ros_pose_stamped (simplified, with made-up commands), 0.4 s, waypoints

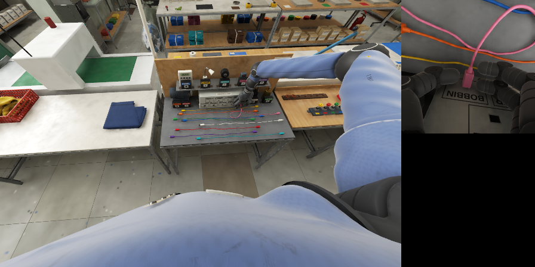R 887 -397 34, 11 2 -99, -15 99 0, 25, tips 0 -24 159, 15 23 160, -15 23 160. Base. Camera 127 -12 878, 52 -3 -85, -6 -100 0
pose: {position: {x: 0.8870, y: -0.3968, z: 0.0340}, orientation: {x: -0.076, y: 0.995, z: 0.005, w: 0.057}}
gripper: {position: 0.0246}
thumb: {thumb_x: 0.0000, thumb_y: -0.0242, thumb_z: 0.1587}
index: {index_x: 0.0152, index_y: 0.0227, index_z: 0.1603}
middle: {middle_x: -0.0152, middle_y: 0.0232, middle_z: 0.1602}
base: {forward: 0.0000, left: 0.0000, turn_left: 0.000}

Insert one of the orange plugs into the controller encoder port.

pose: {position: {x: 0.8792, y: -0.3982, z: 0.0528}, orientation: {x: -0.063, y: 0.996, z: 0.005, w: 0.057}}
gripper: {position: 0.0327}
thumb: {thumb_x: 0.0000, thumb_y: -0.0281, thumb_z: 0.1587}
index: {index_x: 0.0152, index_y: 0.0275, index_z: 0.1603}
middle: {middle_x: -0.0152, middle_y: 0.0272, middle_z: 0.1602}
base: {forward: -0.0001, left: 0.0000, turn_left: 0.000}
